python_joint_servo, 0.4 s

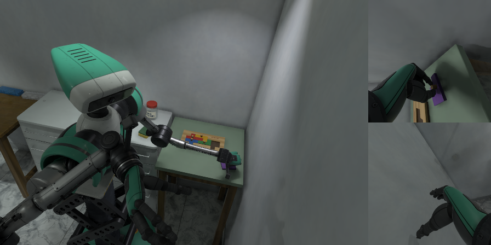R joints 39 103 10 135 -132 96 -33, 405 -414 651, 97 -11 -23, -9 -99 8, 96, tips 15 -12 123, 21 106 124, 4 106 125, -13 107 122, -28 104 102. L joints 36 13 -16 61 -25 -71 25, 598 364 31, -19 49 -85, -93 -36 0, 3, tips 15 -33 125, 16 -59 126, 6 -43 74, -10 -40 66, -21 -39 59. Torso joints 300. Base. Camera 431 -704 1097, -9 79 -61, 98 18 8
right.servo_j([0.674, 1.801, 0.170, 2.354, -2.306, 1.677, -0.568])
right.gripper.move(0.096)
right.move_thumb(0.015, -0.012, 0.123)
right.move_index(0.021, 0.106, 0.124)
right.move_middle(0.004, 0.106, 0.125)
right.move_ring(-0.013, 0.107, 0.122)
right.move_little(-0.028, 0.104, 0.102)
left.servo_j([0.625, 0.219, -0.273, 1.072, -0.434, -1.237, 0.437])
left.gripper.move(0.003)
left.move_thumb(0.015, -0.033, 0.125)
left.move_index(0.016, -0.059, 0.126)
left.move_middle(0.006, -0.043, 0.074)
left.move_ring(-0.010, -0.040, 0.066)
left.move_little(-0.021, -0.039, 0.059)
torso.move(0.300)
base.move(0.000, 0.000, 0.000)

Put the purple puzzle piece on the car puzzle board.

right.servo_j([0.674, 1.803, 0.172, 2.355, -2.304, 1.678, -0.567])
left.servo_j([0.526, 0.317, -0.242, 1.341, -0.286, -1.249, 0.202])
left.gripper.move(0.000)
left.move_thumb(0.016, -0.044, 0.121)
left.move_index(0.018, -0.046, 0.121)
left.move_middle(0.006, -0.043, 0.070)
left.move_ring(-0.010, -0.040, 0.062)
left.move_little(-0.020, -0.040, 0.055)
